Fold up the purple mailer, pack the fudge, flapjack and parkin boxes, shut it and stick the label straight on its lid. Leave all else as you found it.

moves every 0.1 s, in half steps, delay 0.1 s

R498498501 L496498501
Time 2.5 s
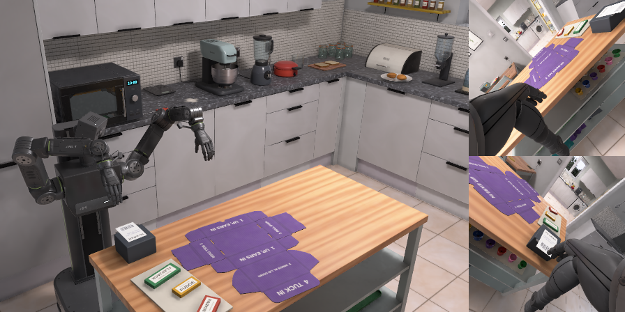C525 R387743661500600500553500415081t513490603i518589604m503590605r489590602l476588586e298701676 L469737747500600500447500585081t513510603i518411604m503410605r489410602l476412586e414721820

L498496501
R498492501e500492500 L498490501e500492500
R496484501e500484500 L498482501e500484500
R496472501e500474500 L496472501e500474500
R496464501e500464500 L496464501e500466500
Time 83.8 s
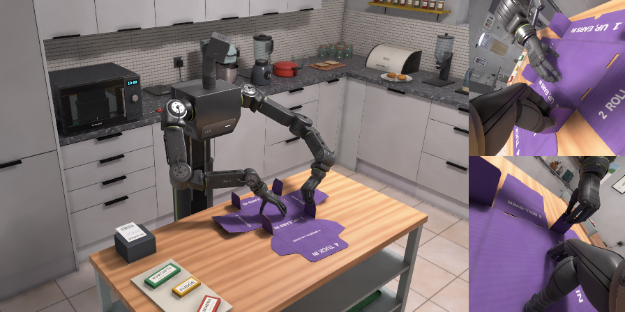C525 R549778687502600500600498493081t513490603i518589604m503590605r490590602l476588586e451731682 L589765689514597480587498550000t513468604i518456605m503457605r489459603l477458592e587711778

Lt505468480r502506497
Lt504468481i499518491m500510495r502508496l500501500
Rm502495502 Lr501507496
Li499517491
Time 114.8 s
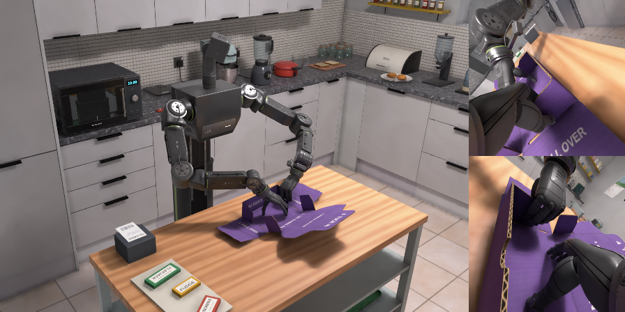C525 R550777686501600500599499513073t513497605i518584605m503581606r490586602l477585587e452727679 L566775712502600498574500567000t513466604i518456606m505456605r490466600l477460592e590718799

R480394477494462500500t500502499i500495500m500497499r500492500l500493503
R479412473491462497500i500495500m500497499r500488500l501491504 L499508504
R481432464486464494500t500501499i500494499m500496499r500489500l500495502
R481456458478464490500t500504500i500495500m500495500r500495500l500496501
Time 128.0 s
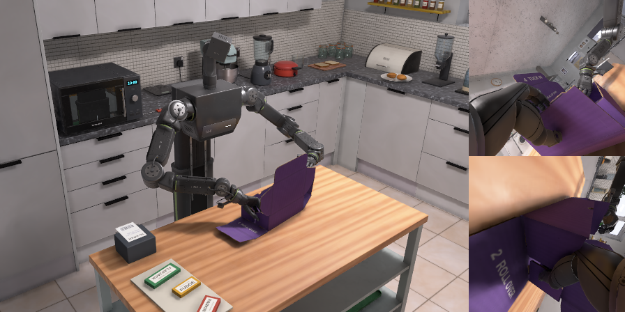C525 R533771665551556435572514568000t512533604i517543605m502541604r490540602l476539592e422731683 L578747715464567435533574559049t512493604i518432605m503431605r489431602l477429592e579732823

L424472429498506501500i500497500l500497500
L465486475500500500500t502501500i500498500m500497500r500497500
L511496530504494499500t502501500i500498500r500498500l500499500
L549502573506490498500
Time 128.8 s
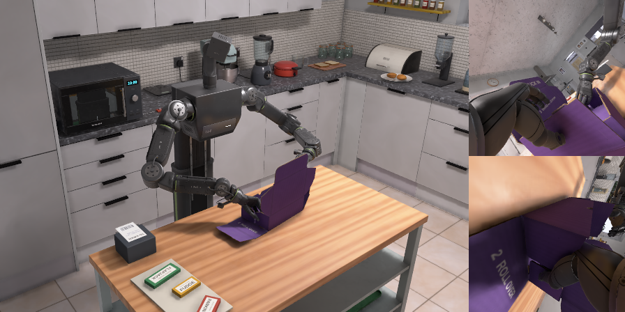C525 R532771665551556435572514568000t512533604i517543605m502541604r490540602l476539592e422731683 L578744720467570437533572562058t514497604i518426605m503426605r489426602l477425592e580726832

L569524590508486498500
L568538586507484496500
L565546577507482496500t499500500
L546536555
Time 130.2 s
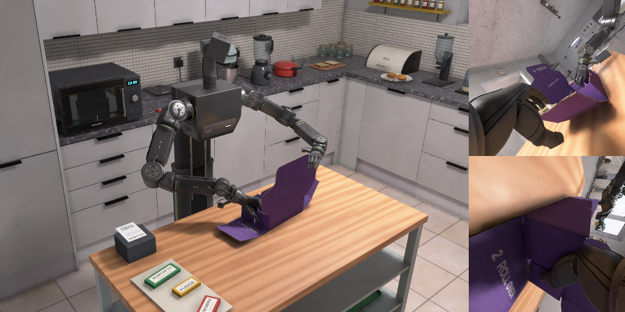C525 R533771665551556434572514568000t512533604i517543605m502541604r490541602l476539592e422731683 L595755740476574437526567569052t513493604i518429605m503428605r489428602l478429593e575724843

L467540460492514502500t500489500i499505500m500503500r500503500l499501499
L444528433485518507500t500499500i500501500l499499499
L427518411478522511500l500501500e483564417
L421512403476522511500i500499500e482560407
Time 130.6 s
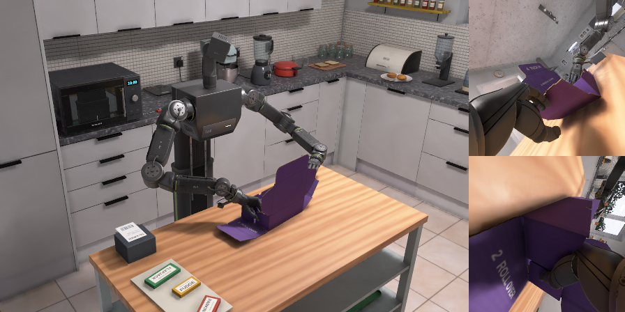C525 R533771665551556434572514568000t512533604i517543605m502541604r490541602l476539592e422731683 L591762735471571436529570565038t513485604i518434605m503433605r489433602l477431592e573732836

L421502405482526510500
L425490410491528505500
L431478423505528494500
L439472435519526486500
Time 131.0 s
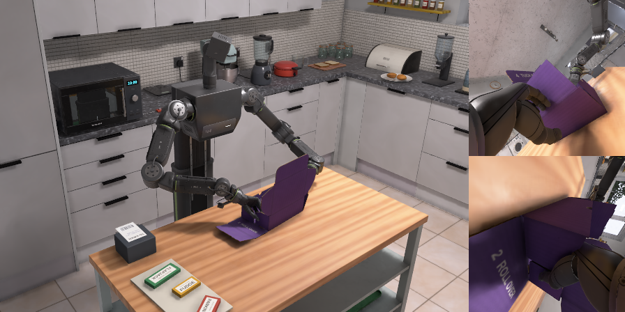C525 R532771665551556434572514568000t512533604i517543605m502541604r490541602l476539592e422731683 L577763718457562435534578552042t513488604i517434605m503433605r489433602l477431592e572740818

L446474447527524477500
L456480457532520474500
L465492469534518469500i501494501
L475500478536516468500i501492501e545452461
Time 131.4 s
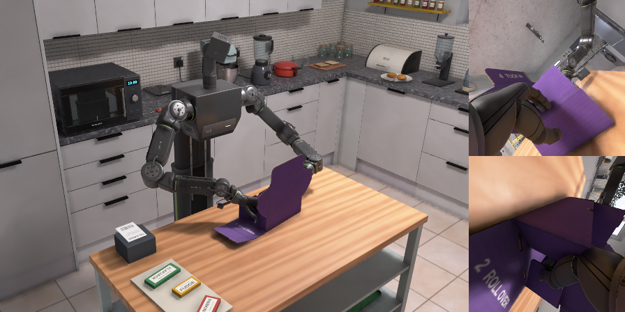C525 R532772664551555434572514568000t513534604i517544606m502541605r490540602l476539592e421731683 L569760710457576451550565557039t513488604i517439604m503435604r489433602l477431592e578735811

Rt506534479i499475486r501497498 L479508485536512466500i501490501m500498501
L484516488536508466500i500489501m500498501
L486524489535504464500i500491501
Ri499474485r500499499 L489530491535502464500i499500500
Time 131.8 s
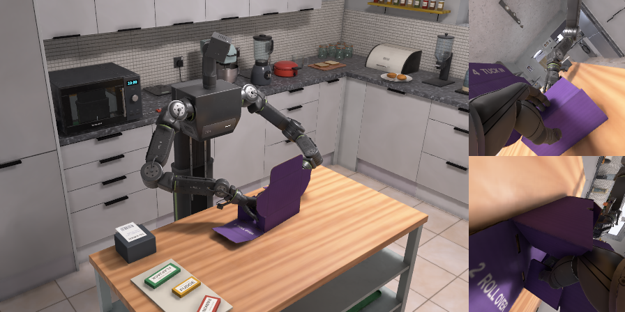C525 R532772664551555434572514568000t513534604i517544606m502541605r490539601l476539592e421731683 L566760708468589467563546563043t513488604i518431605m503435604r489433602l477431592e583729807

L489542493537500464500i500504500m500496503
L489558493537500464500m500497504
L490576495540500465500i500505500
R503504495500500500500 L503504495500500500500t500501500i500505501m500494505r500499500l500499500
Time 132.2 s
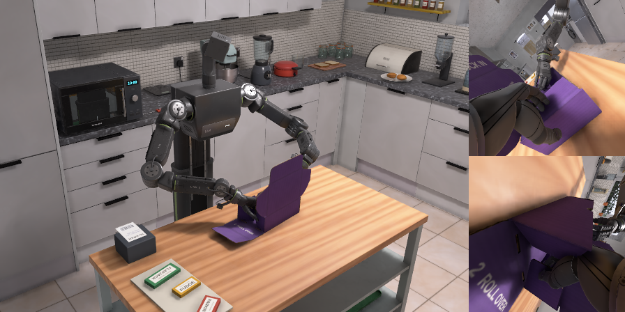C525 R532772665551555434572514568000t513534604i517544606m502541605r490539601l476539592e422731683 L565760707484597482569524568043t513488604i518429604m504436601r489433602l477431592e587724801

Li500505501m500493506
Li500506501m499491506
Lm499489505
Rt505533479 Li500501500
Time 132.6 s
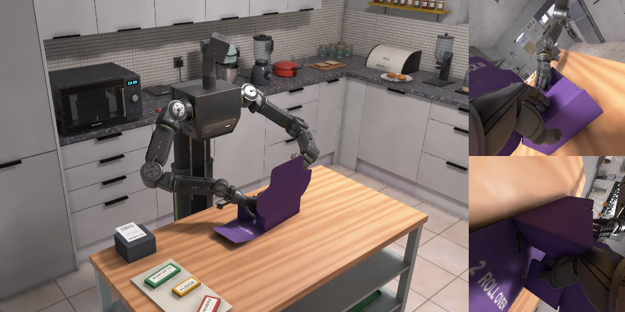C525 R532771664552555434572514568000t513534604i517544606m502541605r490539601l476539592e421731683 L566759706483597481569525568043t513489604i518434606m504434605r489432602l477430592e587724802

Lt500499500i500501499m499493503r500501500l500501500
R497504497503500503500
R490506495 Li500499500m499495502
R485506492
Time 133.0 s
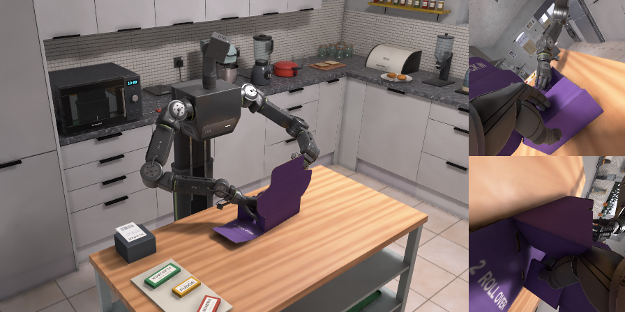C525 R532771664552555434572514568000t513534604i517544606m502541605r490540601l476539592e421730683 L566759706484597481569525568043t513489604i518435605m504431607r489433602l477431592e587724802

R482506489504500505500 L498510501502500501500m499496501
R480506489t504533480m503491495 L496508501495500510500m499498500
R479506487504502505500 L494504502485500519500m500501500
L492504502476498526500m500502500
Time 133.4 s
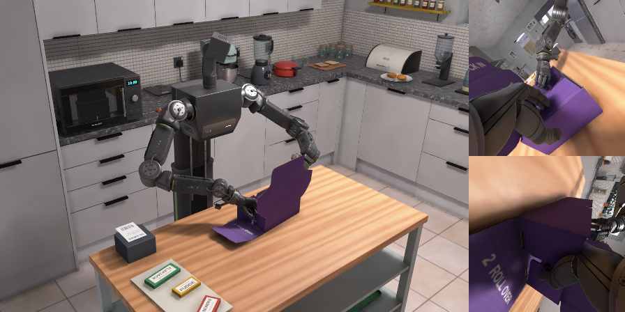C525 R529771663551557435571514569000t512534604i517544606m501542605r490540601l476539592e419728682 L565760706481596480569527567045t513488604i518434605m503428607r489433602l477431592e587724802

L492504502473498529500m500503499
L493504504472498531500m500504499
L493504504472498531500m501504499
L493504504472498531500
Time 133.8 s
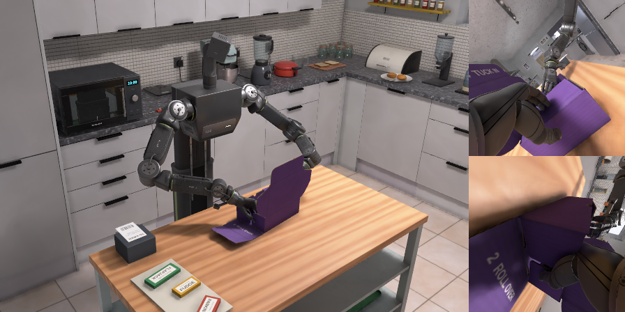C525 R528771662550557435572515568000t512533604i517543606m501542605r490540601l476539592e418727681 L564760706467588466562547562043t513488604i518434605m502431606r489433602l477431592e583729805

L492504502471498530500m501503499
L494502502478498523500
hold
L499502502
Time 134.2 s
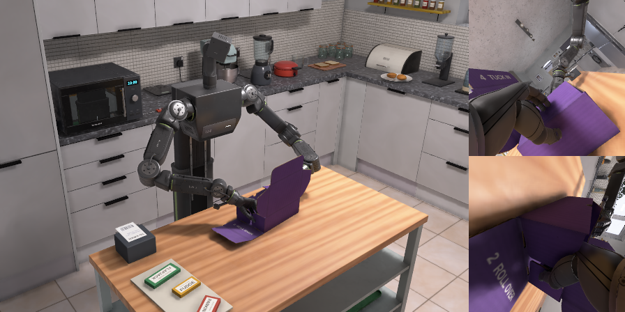C525 R528771662550557435572515568000t512533604i517543606m501542605r490540601l476539592e418727681 L563760706454576454553565555042t513488604i518434605m503434605r489433602l477431592e578736807

hold
hold
hold
L494502495512500490500
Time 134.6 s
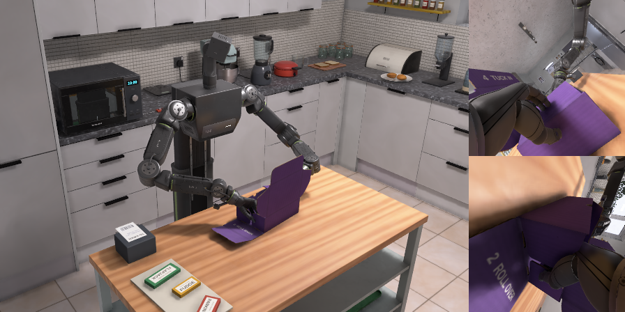C525 R528771662550557435572515568000t512533604i517543606m501542605r490540601l476539592e418727681 L563760706453575453552566554042t513488604i518434605m503433605r489433602l477431592e577737807

L489502493521502479500e528468489
L486504489529502470500
L486506489532500467500
L488508489532500467500
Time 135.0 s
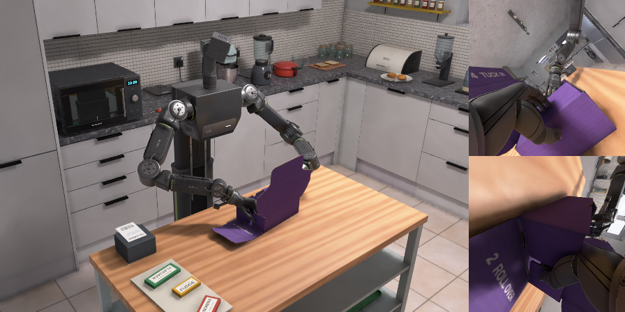C525 R528771662550557435572515568000t512533604i517543606m501541605r490540601l476539592e418727681 L561761705461584462559554560042t513488604i518434605m503434605r489433602l477431592e580733806

L489512491532500467500
L491518492532500467500
L491526492532500467500
L492532494532500467500
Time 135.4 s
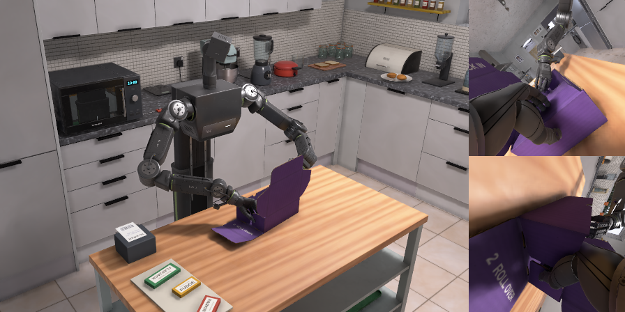C525 R528771662550557435572515568000t512533604i517543606m501541605r490540601l476539592e418727681 L560764704480596481567528568042t513488604i518434605m504434605r489433602l477431592e585726800

L492536494533500469500m500500501
L494538495531500470500
L494540495529500470500
L497540497527500473500
